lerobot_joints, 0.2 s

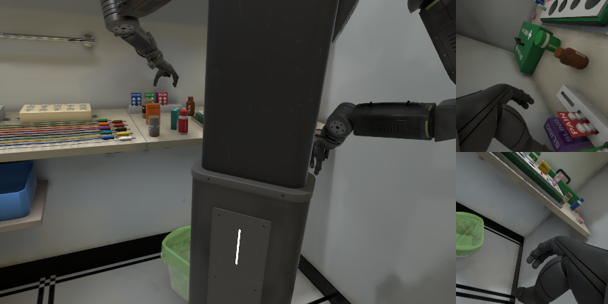R joints -11 42 -55 119 -15 -50 49, 259 -100 768, 0 0 -100, 91 42 0, 38, tips 13 14 104, 20 65 105, 6 65 105, -8 34 55, -18 33 50. L joints 22 67 -30 63 104 -37 -83, 524 576 917, 30 34 -89, -76 65 0, 75, tips 13 4 104, 20 -83 106, 5 -83 105, -8 -34 55, -18 -33 50. Torso joints 817. Base. Camera -613 -113 1107, 89 30 -35, 34 -94 7
{"right_j1.pos": -11.4, "right_j2.pos": 41.5, "right_j3.pos": -55.3, "right_j4.pos": 119.1, "right_j5.pos": -15.3, "right_j6.pos": -50.2, "right_j7.pos": 49.2, "right_grip.pos": 47, "right_thumb_x.pos": 12.7, "right_thumb_y.pos": 14.0, "right_thumb_z.pos": 104.4, "right_index_x.pos": 19.7, "right_index_y.pos": 64.8, "right_index_z.pos": 105.5, "right_middle_x.pos": 5.5, "right_middle_y.pos": 64.6, "right_middle_z.pos": 105.4, "right_ring_x.pos": -8.3, "right_ring_y.pos": 33.6, "right_ring_z.pos": 55.4, "right_little_x.pos": -18.3, "right_little_y.pos": 33.2, "right_little_z.pos": 49.5, "left_j1.pos": 21.8, "left_j2.pos": 67.4, "left_j3.pos": -30.1, "left_j4.pos": 62.9, "left_j5.pos": 103.7, "left_j6.pos": -36.7, "left_j7.pos": -82.7, "left_grip.pos": 92, "left_thumb_x.pos": 12.9, "left_thumb_y.pos": 4.3, "left_thumb_z.pos": 104.2, "left_index_x.pos": 19.7, "left_index_y.pos": -82.8, "left_index_z.pos": 105.6, "left_middle_x.pos": 5.1, "left_middle_y.pos": -82.9, "left_middle_z.pos": 105.2, "left_ring_x.pos": -8.2, "left_ring_y.pos": -33.7, "left_ring_z.pos": 55.5, "left_little_x.pos": -17.7, "left_little_y.pos": -32.7, "left_little_z.pos": 50.4, "t1.pos": 817.2, "forward.pos": 0.0, "left.pos": 0.0, "turn_left.pos": 0.0}

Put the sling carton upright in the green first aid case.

{"right_j1.pos": -11.4, "right_j2.pos": 41.6, "right_j3.pos": -55.3, "right_j4.pos": 119.1, "right_j5.pos": -15.3, "right_j6.pos": -50.2, "right_j7.pos": 49.2, "right_grip.pos": 48, "right_thumb_x.pos": 12.9, "right_thumb_y.pos": 13.8, "right_thumb_z.pos": 104.5, "right_index_x.pos": 19.7, "right_index_y.pos": 64.6, "right_index_z.pos": 105.1, "right_middle_x.pos": 5.5, "right_middle_y.pos": 64.3, "right_middle_z.pos": 105.4, "right_ring_x.pos": -8.4, "right_ring_y.pos": 34.0, "right_ring_z.pos": 55.2, "right_little_x.pos": -18.1, "right_little_y.pos": 33.2, "right_little_z.pos": 49.6, "left_j1.pos": 22.8, "left_j2.pos": 65.9, "left_j3.pos": -28.5, "left_j4.pos": 58.3, "left_j5.pos": 104.9, "left_j6.pos": -38.1, "left_j7.pos": -88.3, "left_grip.pos": 93, "left_thumb_x.pos": 12.8, "left_thumb_y.pos": 4.3, "left_thumb_z.pos": 104.2, "left_index_x.pos": 19.6, "left_index_y.pos": -82.8, "left_index_z.pos": 105.7, "left_middle_x.pos": 5.0, "left_middle_y.pos": -83.0, "left_middle_z.pos": 105.2, "left_ring_x.pos": -8.3, "left_ring_y.pos": -33.7, "left_ring_z.pos": 55.5, "left_little_x.pos": -17.5, "left_little_y.pos": -32.7, "left_little_z.pos": 50.5, "t1.pos": 817.2, "forward.pos": 0.0, "left.pos": 0.0, "turn_left.pos": 0.0}
